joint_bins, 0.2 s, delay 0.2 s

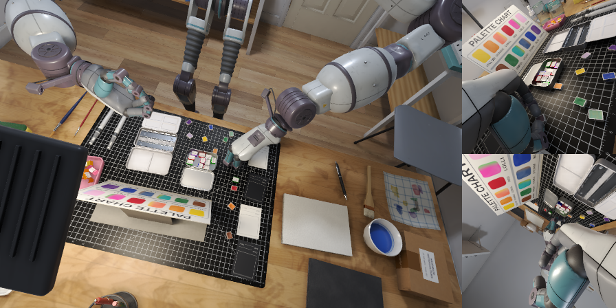R joints 55 50 -45 112 143 -39 91, 623 -28 248, 7 77 64, 8 63 -77, 9, tips 24 37 133, 26 78 135, 9 54 93. L joints 96 70 -98 120 50 -32 27, 603 241 6, 3 -2 -100, -77 64 -4, 2, tips 24 -40 133, 27 -69 135, 9 -55 79. Torso joints 422. Base. Camera 948 177 654, -49 5 -87, -21 96 17

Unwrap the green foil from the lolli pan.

128 128 128 128 128 128 128 20 128 128 128 128 128 128 128 128 128 128 128 128 128 128 128 128 24 128 129 128 128 124 128 128 129 134 128 128 128 128
